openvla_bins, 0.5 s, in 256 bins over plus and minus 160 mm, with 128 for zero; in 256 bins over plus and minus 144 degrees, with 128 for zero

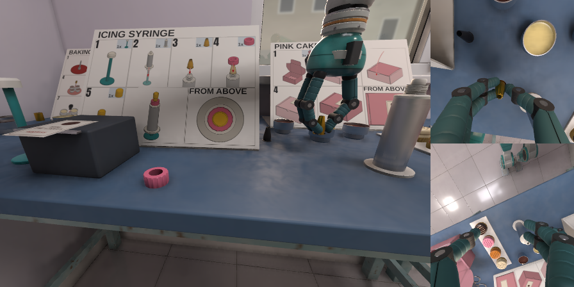R 309 -140 96, 0 95 33, -88 -16 46, 74, tips 0 -46 146, 12 45 147, -12 45 147. L 204 -37 332, 0 94 34, 100 -1 3, 8, tips 0 12 145, 12 -12 146, -12 -13 146. Base. Camera 136, 0 -94 -33

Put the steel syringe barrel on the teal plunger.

115 119 202 129 133 130 149 128 128 128 128 128 128 128 128 128 50 75 116 128 132 130 0 128 126 126 128 130 128 128 130 128 128 128 128
